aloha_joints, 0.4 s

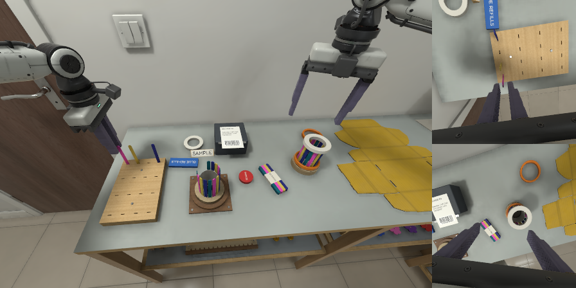R joints 113 51 -100 85 -76 99 -119, 501 -319 1047, 0 0 -100, -45 -89 0, 108. L joints 112 38 -123 79 111 -76 -58, 545 272 934, 0 0 -100, -100 3 0, 18. Torso joints 350. Base. Camera 150 -9 1320, 69 -7 -72, -11 -99 0
[1.958, 0.657, -2.149, 1.377, 1.944, -1.319, -1.016, 0.14, 1.973, 0.885, -1.748, 1.484, -1.330, 1.733, -2.076, 0.84, 0.350, 0.000, 0.000, 0.000]

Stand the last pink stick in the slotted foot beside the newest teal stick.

[1.958, 0.657, -2.149, 1.377, 1.944, -1.319, -1.016, 0.00, 1.973, 0.885, -1.747, 1.484, -1.330, 1.733, -2.076, 0.84, 0.350, 0.000, 0.000, 0.000]
